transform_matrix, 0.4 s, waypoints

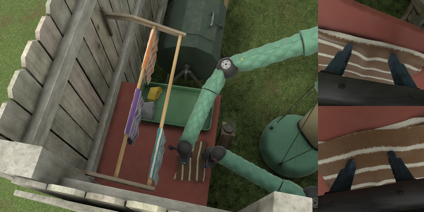R 982 -119 39, 0 0 -100, -51 -86 0, 60. L 886 -58 30, 27 -20 -94, 50 87 -4, 68. Base. Camera 1178 288 1820, -10 -40 -91, -91 41 -8
right matrix: 0.859 -0.512 -0.003 0.982 -0.512 -0.859 0.004 -0.119 -0.005 -0.002 -1.000 0.039; gripper: 0.060
left matrix: -0.824 0.496 0.275 0.886 0.456 0.868 -0.198 -0.058 -0.336 -0.038 -0.941 0.030; gripper: 0.068
base: 0.000 0.000 0.000

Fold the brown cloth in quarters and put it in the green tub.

right matrix: 0.859 -0.512 -0.002 0.983 -0.512 -0.859 0.003 -0.119 -0.003 -0.002 -1.000 0.029
left matrix: -0.829 0.486 0.275 0.885 0.446 0.873 -0.200 -0.057 -0.337 -0.043 -0.941 0.017
